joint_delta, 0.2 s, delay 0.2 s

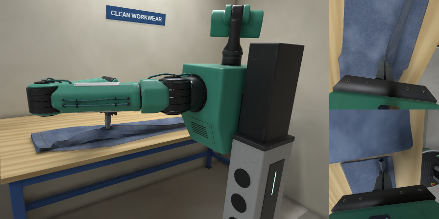R joints 64 76 -70 126 77 -85 -41, 459 -361 841, 11 1 -99, -99 -1 -11, 3. L joints 84 66 -87 121 -98 86 -34, 502 319 872, 11 0 -99, -99 -1 -11, 2. Torso joints 542. Base. Camera -531 705 1248, 79 -55 -25, -56 -83 5

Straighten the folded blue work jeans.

R496509500512488512505501 L498518503531488494514498 B500500500
